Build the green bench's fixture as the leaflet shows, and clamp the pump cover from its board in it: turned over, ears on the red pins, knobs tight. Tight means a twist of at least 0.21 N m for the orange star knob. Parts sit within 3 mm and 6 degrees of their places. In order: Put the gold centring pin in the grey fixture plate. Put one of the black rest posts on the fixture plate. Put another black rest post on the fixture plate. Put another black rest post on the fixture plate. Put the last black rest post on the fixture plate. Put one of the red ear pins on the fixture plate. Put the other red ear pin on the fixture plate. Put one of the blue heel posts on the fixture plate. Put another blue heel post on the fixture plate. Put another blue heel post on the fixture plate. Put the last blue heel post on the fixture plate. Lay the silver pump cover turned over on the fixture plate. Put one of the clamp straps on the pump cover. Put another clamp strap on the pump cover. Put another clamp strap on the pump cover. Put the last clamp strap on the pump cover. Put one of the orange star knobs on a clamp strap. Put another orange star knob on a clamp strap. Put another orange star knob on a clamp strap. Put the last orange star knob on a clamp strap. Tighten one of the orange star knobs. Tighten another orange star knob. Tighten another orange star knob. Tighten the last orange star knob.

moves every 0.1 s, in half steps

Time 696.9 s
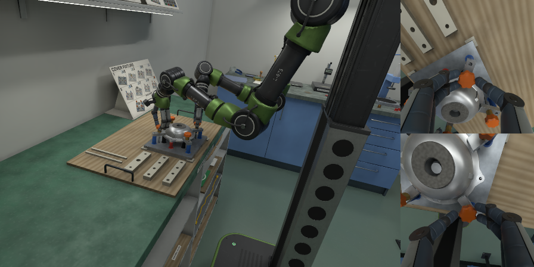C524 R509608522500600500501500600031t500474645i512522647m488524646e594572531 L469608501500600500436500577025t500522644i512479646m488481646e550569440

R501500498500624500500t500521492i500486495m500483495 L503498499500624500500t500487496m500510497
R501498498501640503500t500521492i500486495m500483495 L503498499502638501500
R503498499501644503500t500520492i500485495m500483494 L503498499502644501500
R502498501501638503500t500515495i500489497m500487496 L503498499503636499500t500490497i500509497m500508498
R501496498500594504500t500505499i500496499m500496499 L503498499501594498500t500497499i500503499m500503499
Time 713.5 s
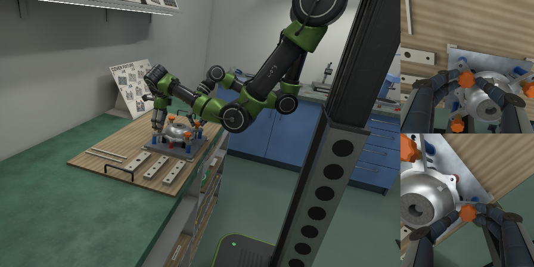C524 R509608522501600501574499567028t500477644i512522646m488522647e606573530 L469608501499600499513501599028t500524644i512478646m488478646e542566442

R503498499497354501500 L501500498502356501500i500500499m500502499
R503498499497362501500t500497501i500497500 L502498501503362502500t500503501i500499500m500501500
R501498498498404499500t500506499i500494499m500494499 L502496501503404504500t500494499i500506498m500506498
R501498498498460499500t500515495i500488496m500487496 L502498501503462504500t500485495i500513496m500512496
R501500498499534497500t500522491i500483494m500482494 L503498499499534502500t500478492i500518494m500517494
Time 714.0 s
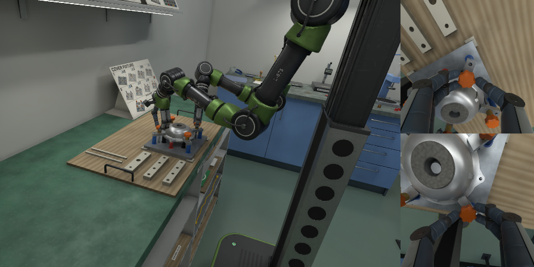C524 R509608522500600500500500600025t500478644i512521646m488521646e594572531 L469608501500600500436500577025t500522644i512479646m488480646e551569440

R501500498501590498500t500519492 L503498499497588501500t500481492
R503498499501626498500t500518493m500482494 L503498499498624499500i500518494m500516495
R502498501500638500500 L503498499500640500500t500482493i500517495
R502498501500644500500i500485495m500483494 L503498499503644499500i500516495m500515495
R502498501501636503500t500513495i500489496m500487496 L503498499503636499500t500487495i500512496m500511496
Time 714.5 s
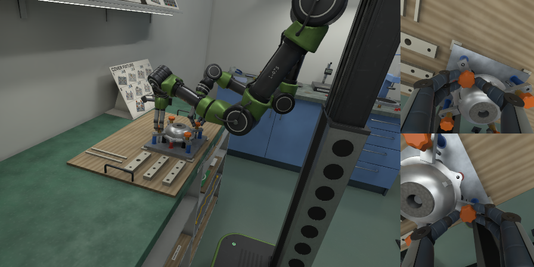C524 R509609522502600500574499568024t500479644i512519646m488520646e605573530 L469608501499600499513501599023t500521643i512480646m488481646e542566442

R501498498501594503500t500505499i500496499m500496499 L502498501501594498500t500496499i500504499m500504499
R501498498501538503500t500499500i500501500m500501500 L502498501501540498500t500501500i500499500m500499500
R502498497499468502500t500499500i500501500m500501500 L502498501500468500500t500501500i500499500m500499500
R504500497500412500500 L500498500500412500500t500501500
R504500497500376500500 L500500500500374500500
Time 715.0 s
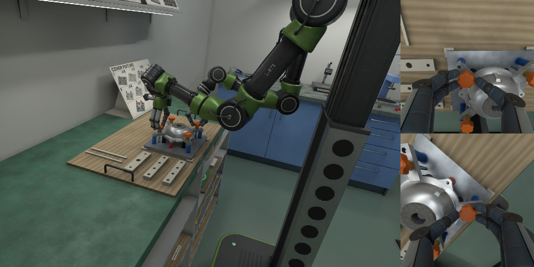C524 R509609522501600500585499552028t500477644i512522646m488522646e608573530 L469608501499600499532501595028t500523644i512478646m488478646e539564443

R503498499499360502500 L501500498503360499500
R503498499497356501500 L503500499502356501500
R503498499497362501500t500497501i500501500m500501500 L500498500503364502500t500500501i500502500m500502500
R501498498498406499500t500506499i500494499m500494499 L500496500503406504500t500491498i500509498m500508498
R501498498498462499500t500515495i500488496m500488496 L500498500501462503500t500482494i500515495m500514495
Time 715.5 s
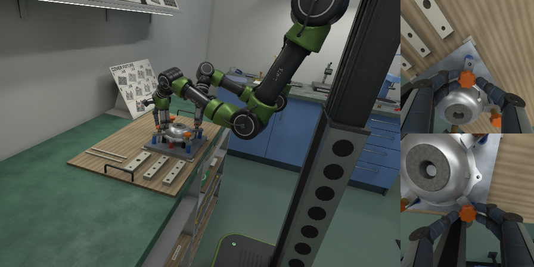C524 R510609522500600500504500600029t500476644i512522646m488522646e594572531 L469609501500600500439500579027t500523644i512479646m488479646e550569440

R501498498499534497500t500522491i500483494m500482494 L503498499499532502500t500480492i500517494m500517494
R500498500501588498500t500517494i500485495m500485495 L504498500499588502500i500517494m500518494
R500498500503624499500t500515495i500486496 L504498500500624500500t500483493m500516494
R500498500502640501500 L504498500500640500500t500483494i500516495m500515495
R502498501501644503500t500517494m500485495 L503496499500644500500t500484494i500515495m500514495
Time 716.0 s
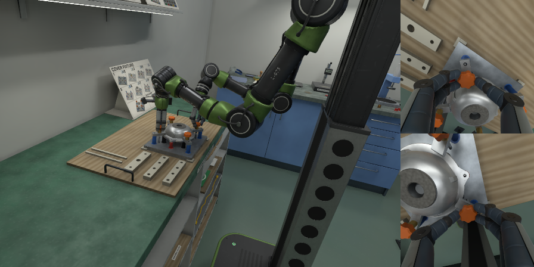C524 R509609522502600501558498582024t500479644i512520646m488520646e602573530 L469609501499600499491501600023t500521644i512480646m488481646e545567441

R502498501501636503500t500513495i500489496m500488496 L503496499501636498500t500488496i500511497m500511497
R500498500501594503500t500505499i500496499m500496499 L503496499501594498500t500496499i500504499m500504499
R501498498501538503500t500499500i500501500m500501500 L502496501501538498500t500501500i500499500m500499500
R503498499501468503500t500498500i500501500m500501500 L502498501502468501500t500502500i500499500m500499500
R504498497499418502500 L500498500502418501500
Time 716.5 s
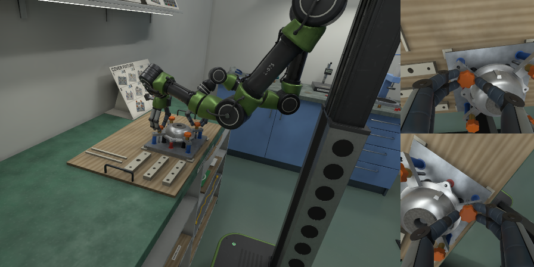C524 R509609522501600500594499535027t500478644i512521646m488522646e609573530 L469608501500600500549501587027t500522644i512478647m488479646e537563444

R504498497499408502500 L500498500502408501500
R502498497499422502500 L502498501502424501500i500501499m500501499
R501498498500442500500t500501500 L502498501502442501500
R500498500500450500500 L502500501500450500500
R500498500498452499500 L502498501500450500500t500499499m500502499
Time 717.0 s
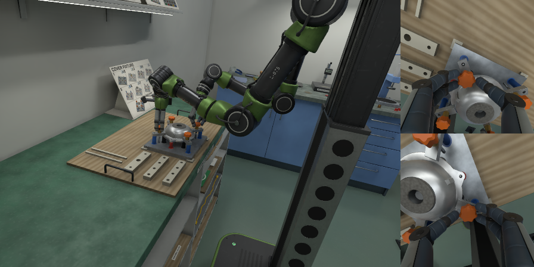C524 R509608522500600500557500582029t500477644i512523646m488522646e603573530 L469608501500600500492500600028t500524644i512478646m488478646e545567441

R503500499498446499500 L503500499500446500500t500498500
R503500499500420500500 L503500499500420500500
R503500499500398500500i500498499 L501498498502398501500
R503498499500414500500 L500498500501414503500m500502500
Lm500501500
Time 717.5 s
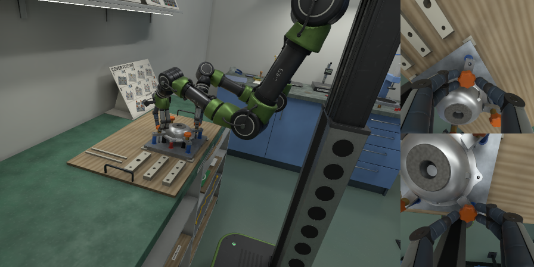C524 R510609522500600500509500600028t500477644i512522646m488522646e594572531 L469608501500600500443500582028t500523644i512478646m488479645e550569440

Rm500499499
Lt500498499i500502500
Lm500502500
Lt500498500
Rt500509497i500492498m500492498 Lt500490498i500508498m500508498
R501498498500502500500t500518494i500486496m500486496 L503498499500502500500t500482494i500515495m500515495
Rt500520492i500484495m500484495 Lt500480492i500517494m500517494
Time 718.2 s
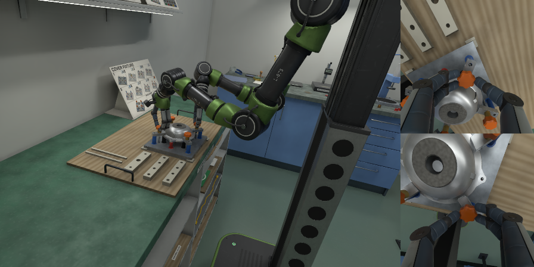C524 R510609522500600500497500600025t500479644i512521645m488521645e593572531 L469608501499600500434500575025t500521644i512479646m488479646e551569440

R501498498500506500500i500484495m500484495 L503498499500506500500t500479492i500518494m500517494
R503498499500520500500t500519493i500484495m500483495 L503498499500520500500
R503498499500538500500 L503498499500538500500
R501498498500554500500 L503498499500554500500
R501498498500560500500 L503498499500560500500
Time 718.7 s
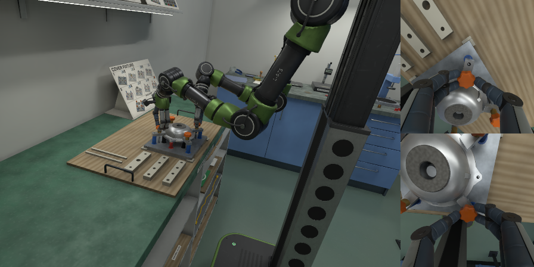C524 R510609522501600500511500599024t500480644i512520646m488520646e596572531 L469608501499600500445500583023t500520644i512479646m488480646e550569440

R501498498500562500500 L503498499500564500500
R500498500500562500500 L503498499500562500500
R500498500499550502500 L503498499500550500500
R500498500499538502500 L503498499500536500500
R503498499501526503500 L503498499501526498500
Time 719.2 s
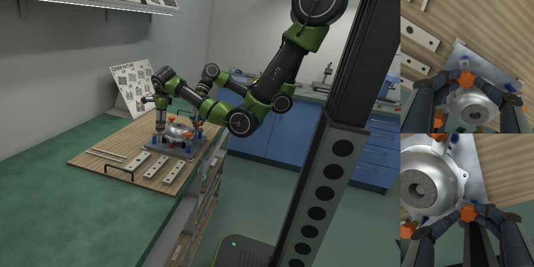C524 R509608522501600500552500586024t500480644i512520646m488521646e602573530 L469608501499600500485500599023t500520644i512479646m488480646e546567441

R502498501502524501500 L503498499501524498500
R503498499500498500500 L503498499500498500500
hold
hold
hold
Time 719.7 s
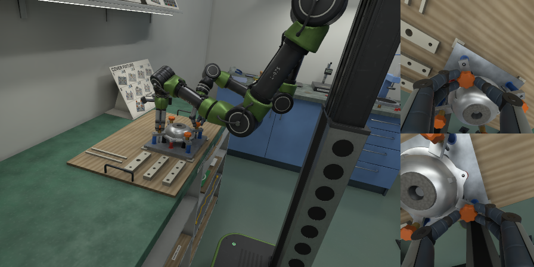C524 R509608522501600500554500584024t500480644i512520646m488520646e602573530 L469608501499600499487500599023t500520644i512479646m488480646e545567441

hold
R500498500499522502500 Lt500483493i500515494m500514495
R500500500501542503500 Lt500493497i500507498m500506498
R500498500501556503500 Lt500501500i500499500m500499500
R500498500501558503500 Lt500502500i500498500m500498500
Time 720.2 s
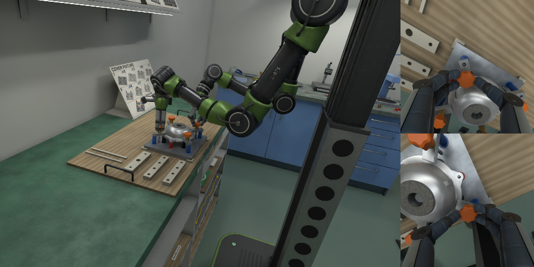C524 R509608522500600500568500574024t500480644i512520646m488520646e605573530 L469608501499600500487500599025t500521644i512479646m488479646e545567441

R503498499500498500500 L503498499500500500500t500502500i500497500m500497500
R503500499
Lt500501500
hold
Lt500501500m500499500
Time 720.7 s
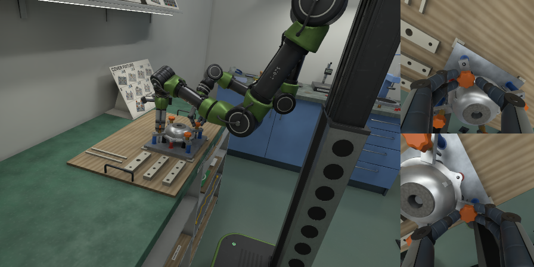C524 R509608522500600500567500574024t500480644i512520646m488520646e605573530 L469608501499600499487500599030t500523644i512476646m488477646e545567441

Rt500517493i500486495m500484494 Lt500502501
Rt500508498i500494498m500493498 L500482500m500499501
Rt500499500i500501500m500501500 L501458498t500502501
Rt500498500i500502500m500502500 L500424488
R503498499t500497500i500503500m500503500 L499396469
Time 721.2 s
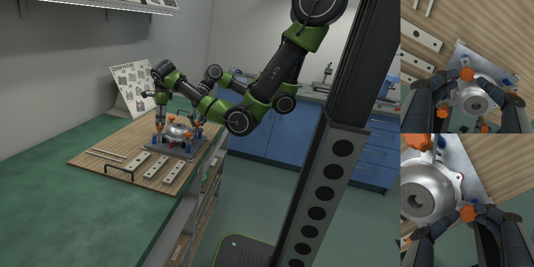C524 R509609522500600500567500574028t500477644i512522646m488522646e605573530 L469600500499600500487500599033t500526645i512476646m488475647e545567441

R503482499 L494404433
R503458499t500499500i500501500m500501500 L492434395
R507424508 L492470383
R514396524i500501500m500501500 L493490398
R535404556t500499501i500502500m500502500 L495498435
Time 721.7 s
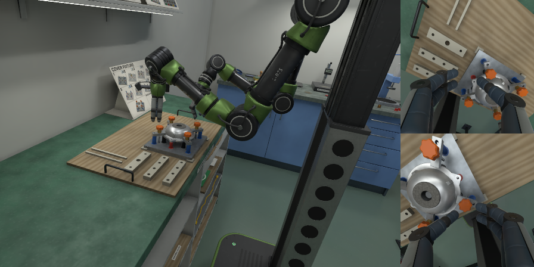C524 R510598523500600500567500574031t500476644i512523646m488524646e603573530 L467590482499600500487500599033t500526645i512476646m488475647e544568436

R555434590t500498501 L499500469
R563470601
R554490588
R538500555
R518500526t500499500
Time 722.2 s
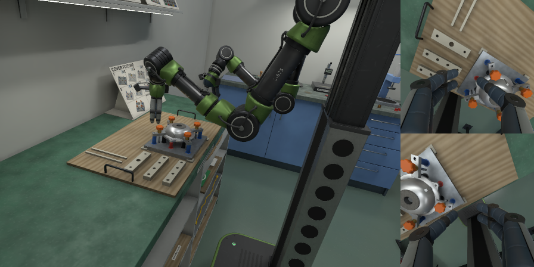C524 R521590541500600499567501574034t500474645i512525646m488525646e606573530 L467590479499600499487500599033t500526645i512476646m488475647e545568435

hold
hold
R503500499
hold
L503498499
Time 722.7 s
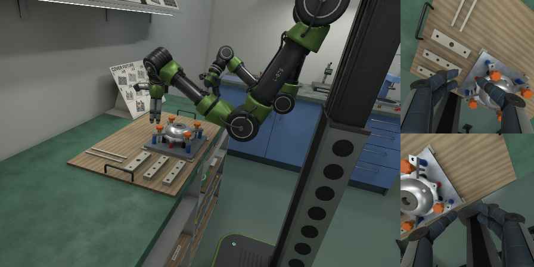C524 R521590541500600500567500574035t500473645i512525646m488525646e606573530 L467590478499600499487500599033t500526645i512476646m488475647e544568435

hold
hold
hold
hold
hold
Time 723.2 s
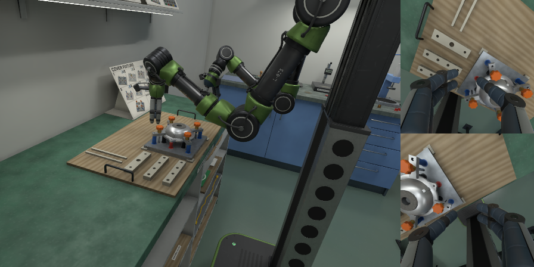C524 R521590541500600500567500574035t500473645i512525646m488525646e606573530 L467590478499600499487500599033t500526645i512476646m488475647e544568435

hold
hold
hold
hold
hold
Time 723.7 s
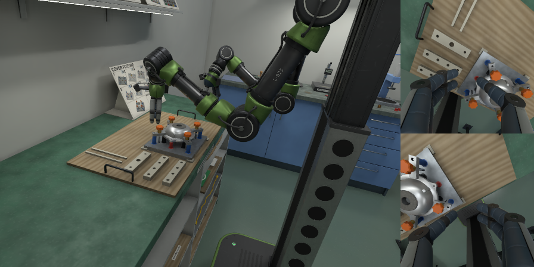C524 R521590542500600500567500574035t500473645i512525646m488525646e606573530 L467590478499600499487500599033t500526645i512476646m488475647e544568435

done
